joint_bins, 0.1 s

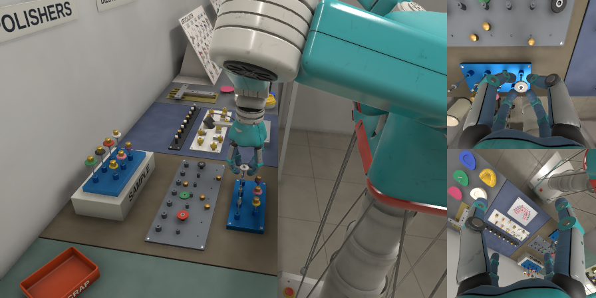R joints 113 73 -75 115 123 -97 -21, 355 -223 1182, 0 0 -100, 0 100 0, 126, tips 0 -73 123, 72 0 123, 0 72 123, -72 0 123. L joints 104 42 -105 114 -83 59 49, 377 109 922, 1 0 -100, 78 -63 0, 27, tips 0 20 123, 21 0 124, 0 -20 123, -20 0 123. Torso joints 454. Camera 293 676 1341, 20 -81 -55, -96 -26 4

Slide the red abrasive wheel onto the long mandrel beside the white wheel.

128 128 128 128 128 128 128 255 128 128 128 128 128 128 128 128 128 128 128 128 132 129 127 129 132 127 127 54 128 128 128 128 128 128 128 128 128 128 128 128 127
